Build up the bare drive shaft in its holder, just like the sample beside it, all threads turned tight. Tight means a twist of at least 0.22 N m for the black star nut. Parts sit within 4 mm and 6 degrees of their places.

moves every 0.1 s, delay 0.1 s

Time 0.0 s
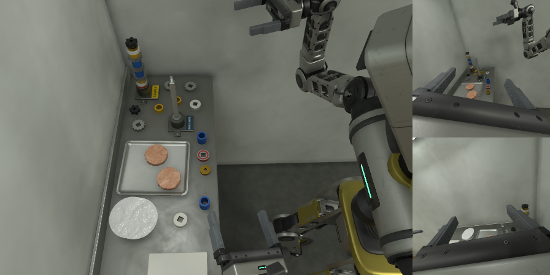C557 R519616414404507475475509596110e585683430 L513651303478507597589542517110e567695215

hold
B505500495
B518500485
B531499474
B536499469
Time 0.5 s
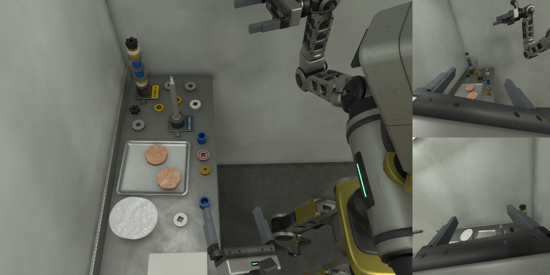C557 R518615417403506478478509597110e584683430 L508650305481507598590542515110e562695216

R499501501 B530499474
B515500487
R502499499
hold
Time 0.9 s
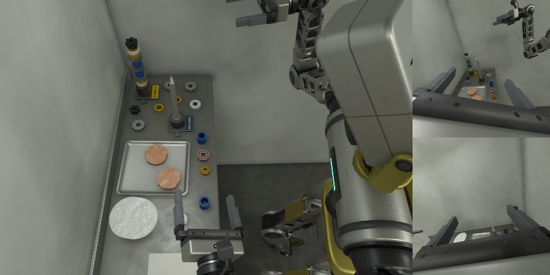C557 R513616423402507484484509598110e580683433 L496651313487507599591541509110e543695221

hold
hold
hold
hold
R500502500 L500502500
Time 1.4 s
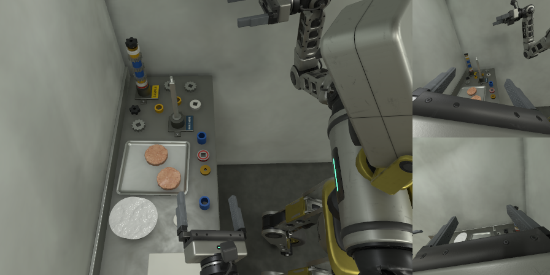C557 R514616422402507483484509598110e580683432 L497651312486507599590542509110e544695220

R500508500e500508500 L500508500e500508500
R500516500e500516501 L500516500e499517500
R500522500e500522500 L500522500e500522500
R500525500e500525498 L500525500e502523500
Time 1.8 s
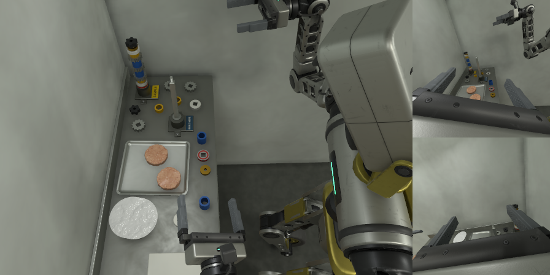C557 R514620422402507483484509598110e580687432 L497655312486507599590542509110e544698220

R500524500e500525498 L500524500e502523500
R500520500e500520501 L500520500e499521500
R500512500e500512504 L500512500e496515500
L500504500
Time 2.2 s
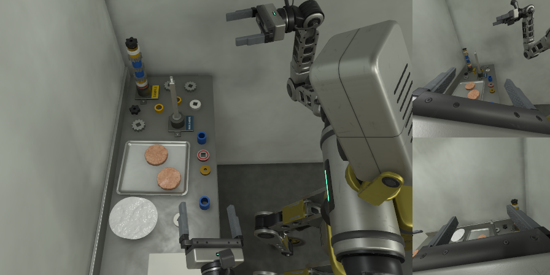C557 R514631422402507483484509598110e580697432 L497666312486507599591541509110e545708220

hold
hold
hold
hold
R487510500500500500460
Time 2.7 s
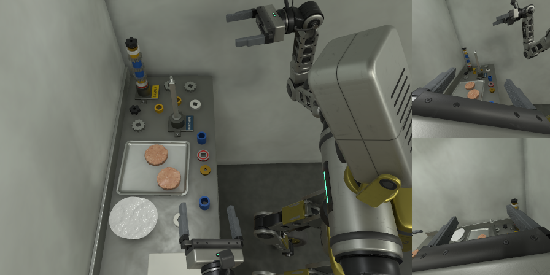C557 R514631422402507483484509598110e580698432 L497666312486507599590542509110e544710220

R474520500500501499460
R465529500501505496462
R461534499502508493500
R460538496502511491500
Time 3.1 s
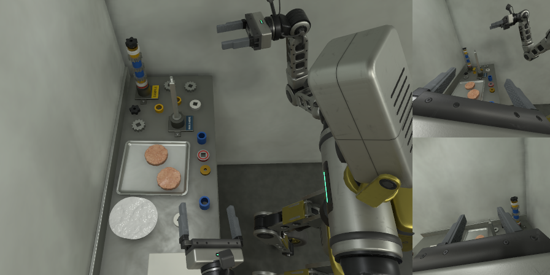C557 R504638423401510486487509599070e581702430 L497666312486507599590542509110e544710220

R461541494502512489500
R464542491502513488500
R468543488501513488500e487494504
R473545483500514488500e479497500
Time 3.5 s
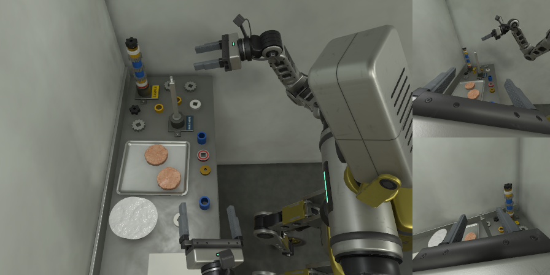C557 R487656420403525504505506600067e580700431 L497666312486507599590542509110e544710220

R478546480500514487500e473500495
R487546475499514487500
R495545471498514487500
R503540468498512488500e475496495
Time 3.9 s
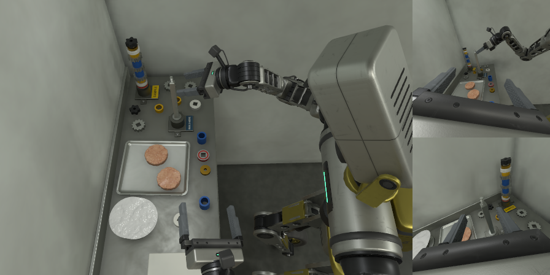C557 R478673413411541521524504597067e570701428 L497666312486507599590542509110e544710220

R509535468497511489500e479475512
R517534469497511490500e478469513
R523536467496512489500e473480501
R524531470496510490500e475492492
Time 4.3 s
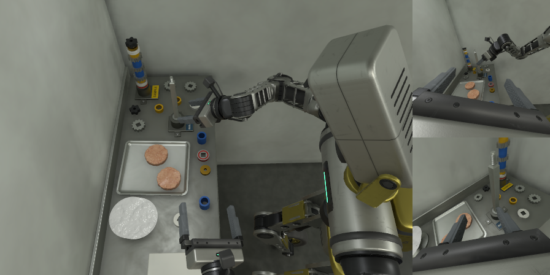C557 R481692398426557536545502589067e559694430 L497666312486507599590542509110e544710220

R521524477497507493500e483499491
R518520480497505495500e483486499
R516518482497504495500e478466506
R515522487498504496500e482468505
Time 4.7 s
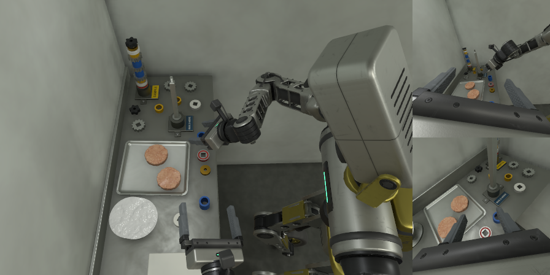C557 R490703386437566541555501583067e550690427 L497666312486507599590542509110e544710220

R514529489498504496500e489485500
R510524493e495496498
R504510497
R501502499
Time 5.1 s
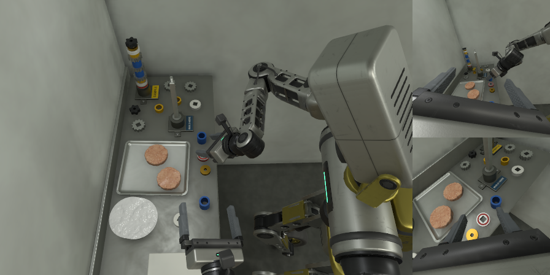C557 R496713382443570543560500580067e544682428 L497666312486507599590542509110e544710220

hold
hold
R496512501e501498501
R491529503e501497502
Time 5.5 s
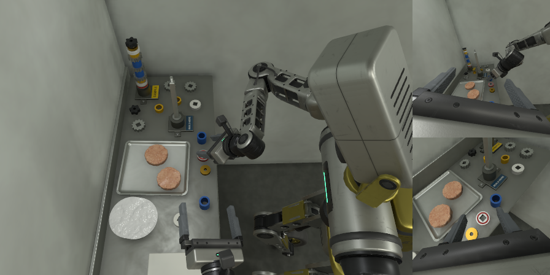C557 R496714381443570542559500580067e544682428 L497666312486507599590542509110e544710220

R491537504e498494502
R494534503e496494500
R497522501e497496500
R500509500e498497500
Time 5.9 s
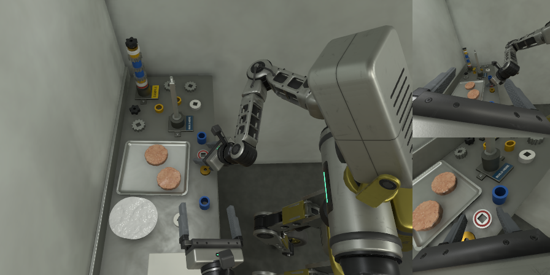C557 R493727383443570543560500580067e543680428 L497666312486507599590542509110e544710220

Re500500500
hold
R500500500
R500500500500500500460
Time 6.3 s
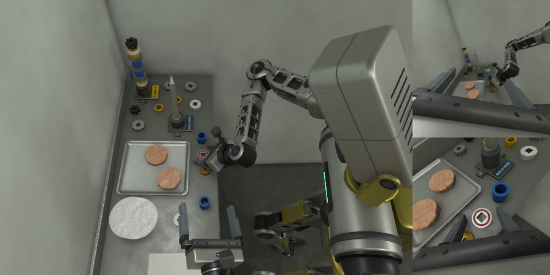C557 R493729383443570542559500580067e543679428 L497666312486507599590542509110e544710220

R500500500500500500460
R500500500500500500460
R500500500500500500490
R500499500500500500490
R499489501500500500490e496488502
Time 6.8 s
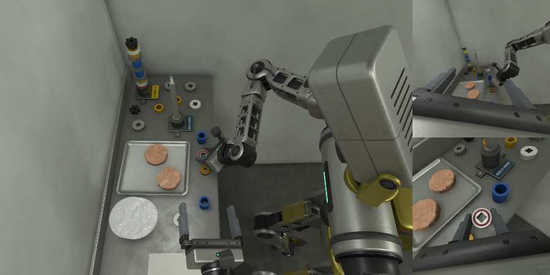C557 R493729383443570542559500580042e543679428 L497666312486507599590542509110e544710220

R499475502e493475504
R497462506e496466509
R494455512500500500500e503465512
R492452517
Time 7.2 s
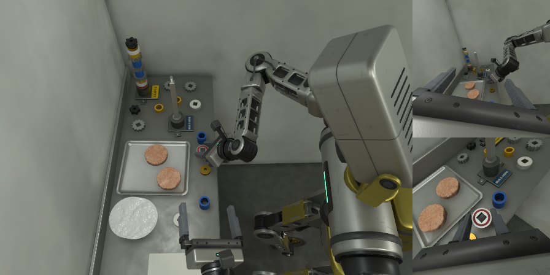C557 R492720384443570542559500581042e541670430 L497666312486507599590542509110e544710220

R490452521500499500500
R490453522
R490453521
R490452520
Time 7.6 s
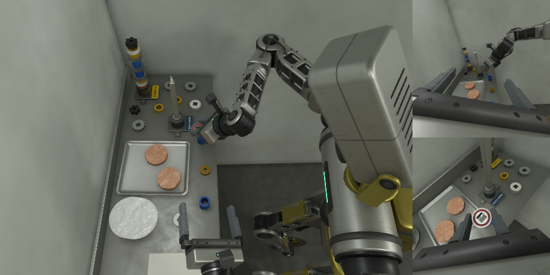C557 R488699393442571541558500581042e548659436 L497666312487507599590542509110e544710220

R490452520500499500500
R490452521e514481507
R490453522
R490459520
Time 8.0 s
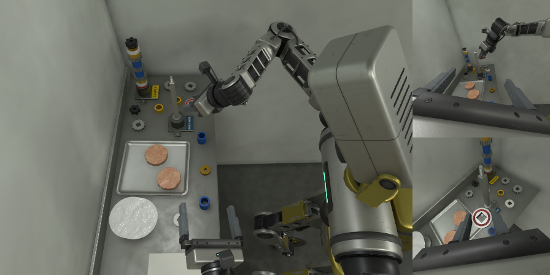C557 R484678402442571541557500582042e554651439 L497666312486507599590542509110e544710220

R491469518
R494481512500499501500
R498492505
hold
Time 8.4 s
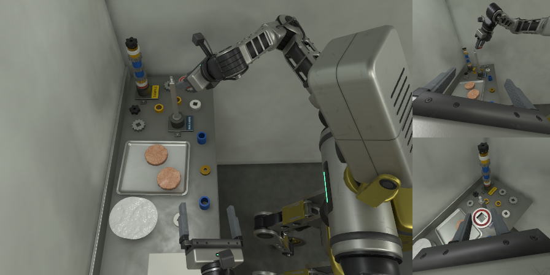C557 R480664409442571540557500582042e556647440 L497666312486507599590542509110e544710220

hold
hold
R487501510
R474502519
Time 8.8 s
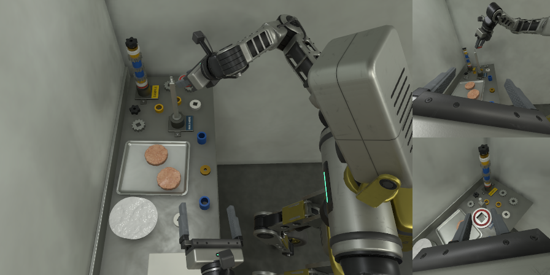C557 R480664410441570540557500582042e557647440 L497666312486507599590542509110e544710220

R472505520
R477508516500499500500
R487512509
R496516503
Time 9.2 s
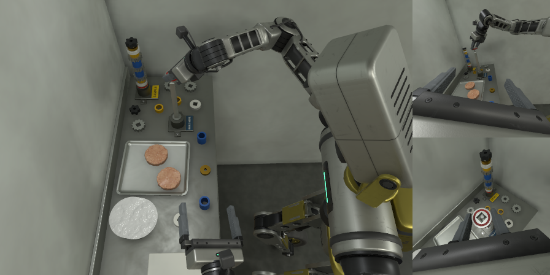C557 R470666417442571540557500582042e555648440 L497666312486507599590542509110e544710220

R500516500
R501515499
R500515500
R500515500
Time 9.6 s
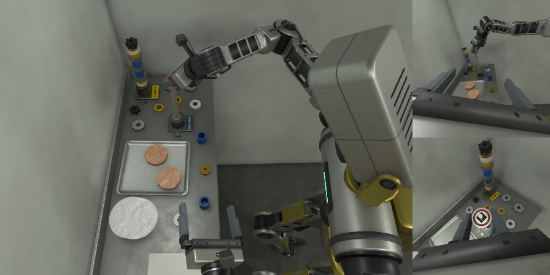C557 R469673418441571540556500583042e556651440 L497666312486507599590542509110e544710220

R501515500
hold
hold
R500507500499500497514
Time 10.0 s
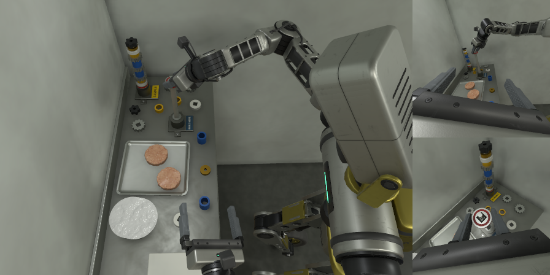C557 R469674418439569540556501583042e556652440 L498666312486507599590542509110e544710220

R500502500
R500501500e500496500
R500496500
R500491501
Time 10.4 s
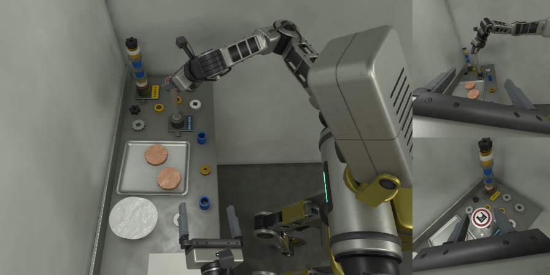C557 R468674418441570540556500583056e556651440 L497666312486507599591541509110e544710220

R499487501
R499490500
R500496500
hold
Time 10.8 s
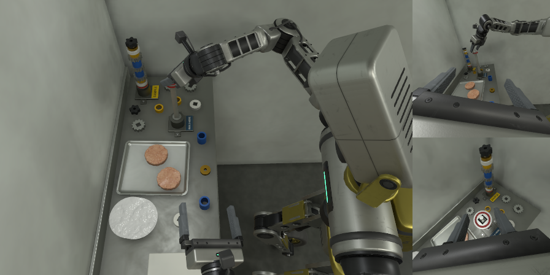C557 R468670418441570540556500583056e555649440 L497666312486507599590542509110e544710220

hold
R500500500500500500470
hold
hold
hold
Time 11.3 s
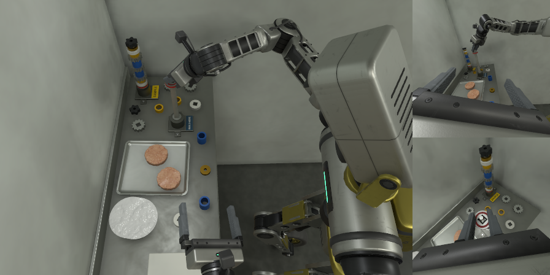C557 R468670418441571540556500583026e555649440 L497666312486507599590542509110e544710220

hold
R500504500
R500510500
R500515500
R500523500
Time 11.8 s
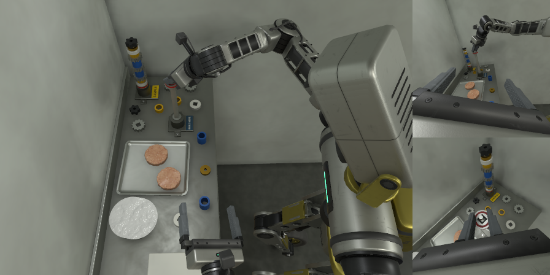C557 R468671418440570540556501583026e556650440 L497666312486507599590542509110e544710220

R500534500
R501541501
R502546501
R501547500
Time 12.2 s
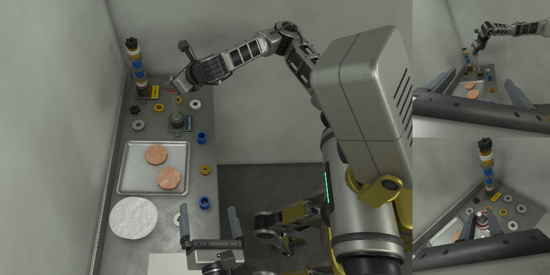C557 R468678418438567541556502583026e557652441 L498666312486507599590542510110e544710220

R501548500
R502548501
R502550501
R502550501e500508500
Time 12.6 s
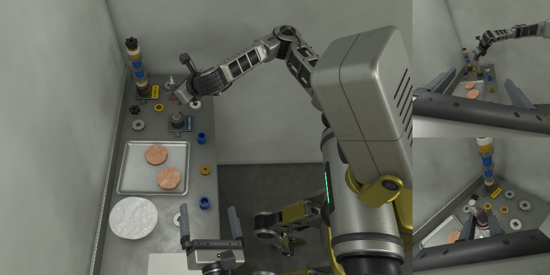C557 R468687418438567541556502583026e558656441 L498666312486507599590542510110e544710220

R502551501
R503550501
R503551501
R503551501
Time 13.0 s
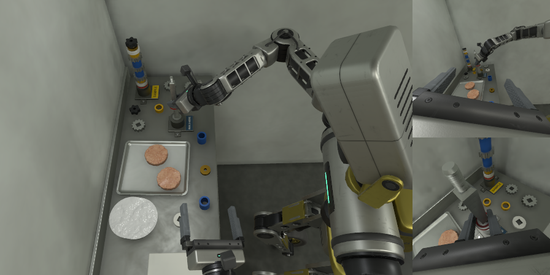C557 R468700418438567541556502583026e558659441 L498666312486507599590542510110e544710220

R503552501
R503550500
R503544501
R503538501
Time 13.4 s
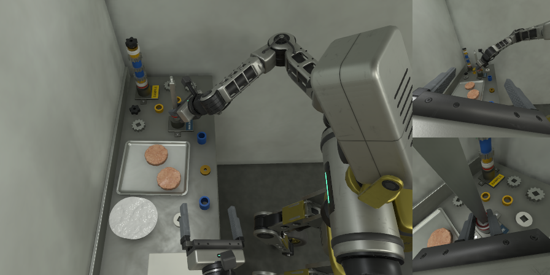C557 R468711418438567541556502583026e557663440 L498666312486507599590542510110e544710220

R503530501
R503523501
R503512500
R503503500
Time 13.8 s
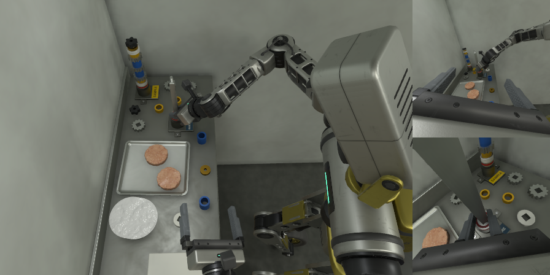C557 R468714418438567541556501583026e557664440 L498666312486507599590542510110e544710220

R503500500
hold
hold
hold
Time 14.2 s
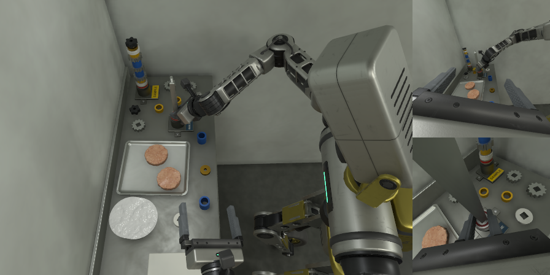C557 R469714418441570540556500583026e557664440 L497666312486507599590542509110e544710220

R500500500500500500540
R500500500500500500540 L500501500
R500500500500500500527
hold
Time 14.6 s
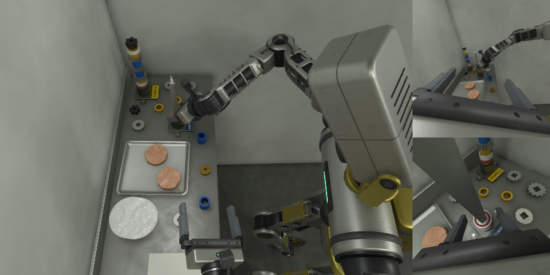C557 R468714418441570540556501583066e557663440 L497666312486507599590542509110e544710220

R501501499
R510500494
R521500489500499500500
R530503490500497500500e517495507
R535508494500495500500
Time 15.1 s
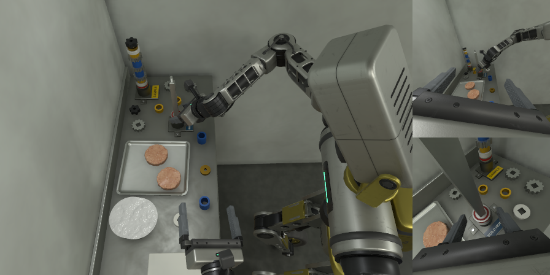C557 R473714415441570539556501583067e559663441 L497666312486507599590542509110e544710220

R532511505500493501500
R527512517501491501500
R519506530501490501500
R512499538500489500500
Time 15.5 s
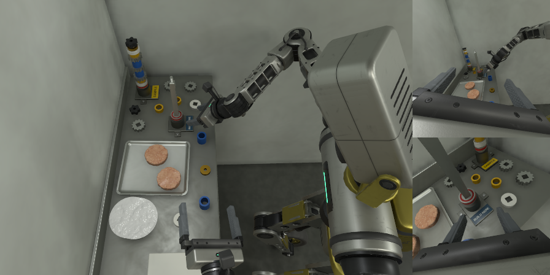C557 R485717416437570534549501587067e574661445 L497666312487507599590542509110e544710220

R505494541500490500500
R500492538500492501500
R496499527
R494508516
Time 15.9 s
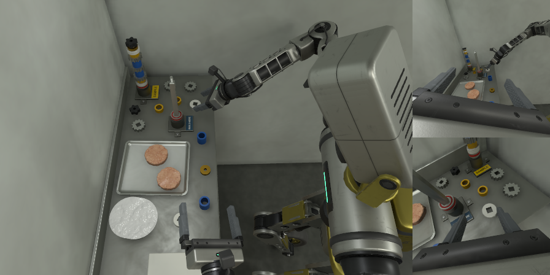C557 R490716434432569524534500594067e591656446 L497666312487507599590542509110e544710220

R495509506
R498503502501500500500
hold
R501500500500500500500
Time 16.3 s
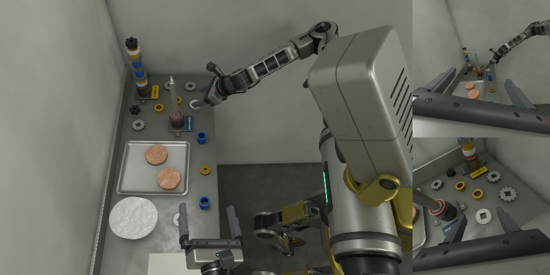C557 R488719438431569523533500595067e590657446 L497666312486507599590542509110e544710220

hold
R499502500
R494511501
R490522503
R492525503
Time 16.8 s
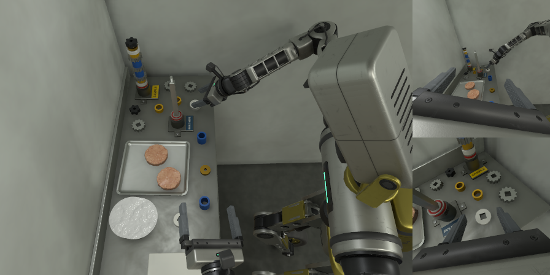C557 R487720438431569524533500595067e589657446 L497666312486507599590542509110e544710220

R496521502
R499513500
R499504499
hold
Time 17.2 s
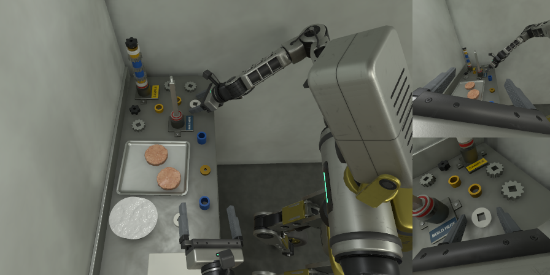C557 R485729439431569524533500595067e584660446 L497666312486507599590542509110e544710220

hold
hold
R500500500500500500460
R500500500500500500460
R500500500500500500460
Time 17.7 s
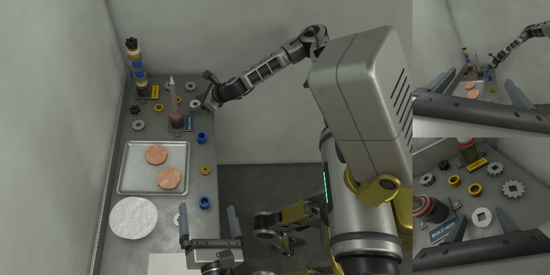C557 R485729439431569524533500595050e584660446 L497666312486507599590542509110e544710220

R500500500500500500490
R500498500500500500490
R500486500500500500490
R499471500
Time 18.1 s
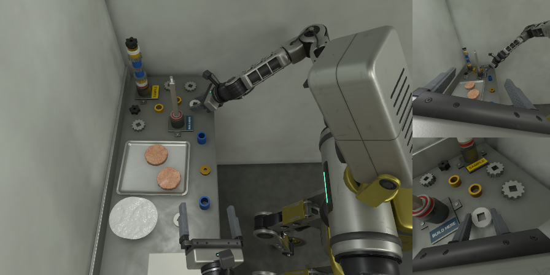C557 R485728439431569524533500595042e584660446 L497666312486507599590542509110e544710220

R498458497500498500500
R497451496500496500500
R496449495500495500500
R496448494500494500500
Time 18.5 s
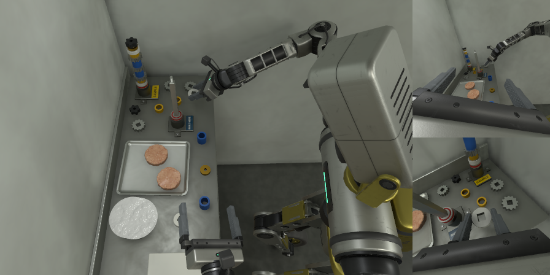C557 R484709438430569521529500596042e589657446 L497666312486507599590542509110e544710220

R495448492500494500500
R494449491500494500500
R492450490500494500500
R491450489500494500500
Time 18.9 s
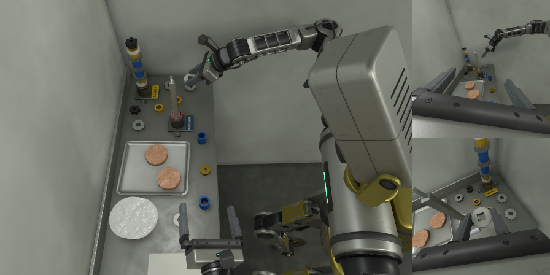C557 R481687435429569515520500598042e590655446 L497666312486507599590542509110e544710220

R489451486500494500500
R487454482500494500500e475493499
R483465478500495500500e472491497
R481478475500496500500e470492496
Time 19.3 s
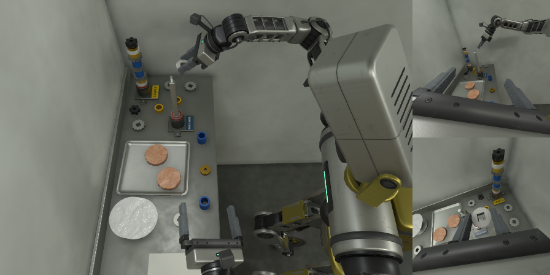C557 R476666428428569508511500599042e582653446 L497666312486507599590542509110e544710220

R480493474
R482502477
R490504486500500501500
R497502496
